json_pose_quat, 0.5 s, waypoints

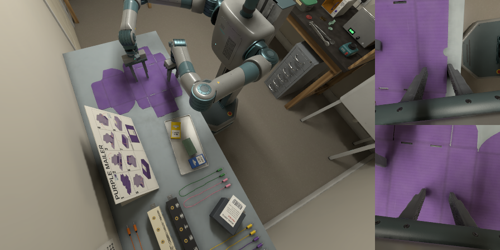R 609 -145 20, -5 27 -96, 99 -13 -9, 60. L 435 -59 18, 7 -5 -100, -100 -3 -7, 52. Base. Camera 815 545 960, -28 -27 -92, -85 52 11
{"right": {"position": [0.609, -0.145, 0.020], "rotation": [0.118, -0.750, -0.647, -0.068], "gripper": 0.060}, "left": {"position": [0.435, -0.059, 0.018], "rotation": [0.006, -0.717, 0.695, -0.043], "gripper": 0.052}, "base": [0.000, 0.000, 0.000]}

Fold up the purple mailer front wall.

{"right": {"position": [0.606, -0.145, 0.007], "rotation": [0.130, -0.751, -0.645, -0.053]}, "left": {"position": [0.443, -0.059, 0.024], "rotation": [-0.077, -0.698, 0.696, -0.150], "gripper": 0.051}}
